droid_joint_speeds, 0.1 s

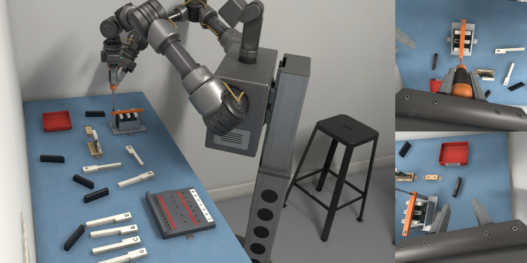R joints 116 38 -126 98 -32 11 -76, 638 -199 144, 36 46 -81, 78 -62 0, 48. L joints 130 -16 -132 67 -52 54 -155, 564 -39 230, 0 0 -100, -46 89 0, 29. Torso joints 690. Base. Camera -78 1337 892, 17 -85 -50, -96 -25 9

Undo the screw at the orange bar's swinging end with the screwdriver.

[-0.01, -0.01, 0.00, -0.02, 0.00, 0.01, 0.00, 0.56, -0.21, 0.03, 0.33, -0.25, -0.66, -0.18, 1.61, 1.00, 0.000, 0.000, 0.000, 0.00]
